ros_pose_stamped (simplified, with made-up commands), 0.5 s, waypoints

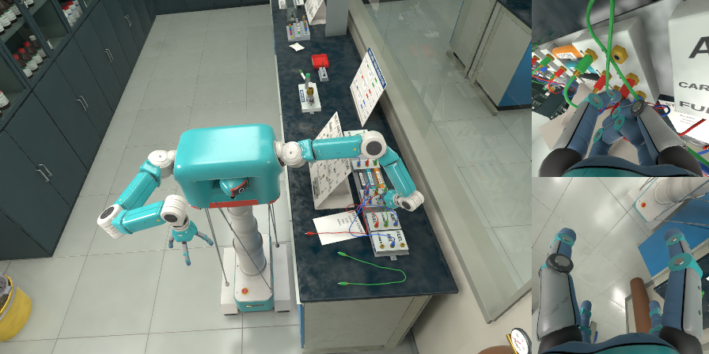R 401 -120 1176, 0 0 -100, 0 100 0, 126, tips 0 -73 123, 72 0 123, 0 72 123, -72 0 123. L 69 679 926, -64 -31 -71, 64 30 -71, 0, tips 0 -18 96, 8 0 124, 0 17 68, -8 0 124. Base. Camera 1050 222 2226, -67 -5 -74, 3 100 -8
right_pose: {position: {x: 0.4008, y: -0.1199, z: 1.1762}, orientation: {x: 0.000, y: -1.000, z: 0.000, w: 0.001}}
right_gripper: {position: 0.1261}
right_thumb: {thumb_x: 0.0000, thumb_y: -0.0726, thumb_z: 0.1232}
right_index: {index_x: 0.0724, index_y: 0.0000, index_z: 0.1233}
right_middle: {middle_x: 0.0000, middle_y: 0.0724, middle_z: 0.1233}
right_ring: {ring_x: -0.0724, ring_y: 0.0000, ring_z: 0.1233}
left_pose: {position: {x: 0.0687, y: 0.6787, z: 0.9262}, orientation: {x: -0.494, y: -0.781, z: 0.324, w: 0.202}}
left_gripper: {position: 0.0000}
left_thumb: {thumb_x: 0.0000, thumb_y: -0.0177, thumb_z: 0.0958}
left_index: {index_x: 0.0075, index_y: 0.0000, index_z: 0.1239}
left_middle: {middle_x: 0.0000, middle_y: 0.0166, middle_z: 0.0677}
left_ring: {ring_x: -0.0081, ring_y: 0.0000, ring_z: 0.1240}
base: {forward: 0.0000, left: 0.0000, turn_left: 0.000}

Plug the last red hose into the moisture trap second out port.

right_pose: {position: {x: 0.4008, y: -0.1202, z: 1.1761}, orientation: {x: 0.000, y: -1.000, z: 0.000, w: 0.001}}
right_thumb: {thumb_x: 0.0000, thumb_y: -0.0725, thumb_z: 0.1232}
left_pose: {position: {x: 0.0684, y: 0.6783, z: 0.9268}, orientation: {x: -0.494, y: -0.781, z: 0.324, w: 0.202}}
left_thumb: {thumb_x: 0.0000, thumb_y: -0.0233, thumb_z: 0.0852}
left_index: {index_x: 0.0193, index_y: 0.0000, index_z: 0.1226}
left_middle: {middle_x: 0.0000, middle_y: 0.0175, middle_z: 0.0788}
left_ring: {ring_x: -0.0134, ring_y: 0.0000, ring_z: 0.1226}
